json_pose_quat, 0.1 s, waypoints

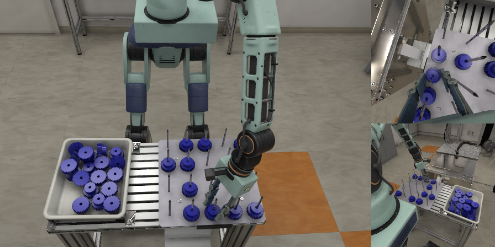R 585 134 45, 14 -25 -96, -86 -51 0, 43. Base. Camera 958 -6 871, -64 6 -76, 5 100 4
{"arm": {"position": [0.585, 0.134, 0.045], "rotation": [0.073, 0.859, -0.490, 0.125], "gripper": 0.043}, "base": [0.000, 0.000, 0.000]}

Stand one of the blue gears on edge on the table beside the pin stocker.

{"arm": {"position": [0.585, 0.134, 0.060], "rotation": [0.072, 0.860, -0.490, 0.125]}, "base": [0.000, 0.000, -0.001]}
